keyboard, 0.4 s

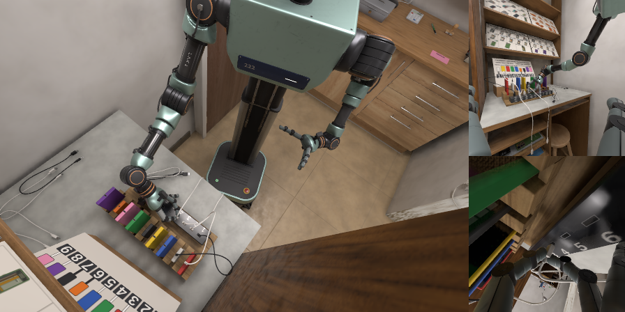R -128 917 160, 55 71 -43, 11 45 89, 46, tips 0 -8 143, 12 103 129, -12 7 143. L 329 801 443, -94 -20 -28, -30 5 95, 126, tips 0 96 132, 12 -103 128, -12 -103 128. Base. Camera 1848, 11 90 43, 99 -12 0

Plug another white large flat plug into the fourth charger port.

R> d1 f8 x10 thumb 0 -13 5
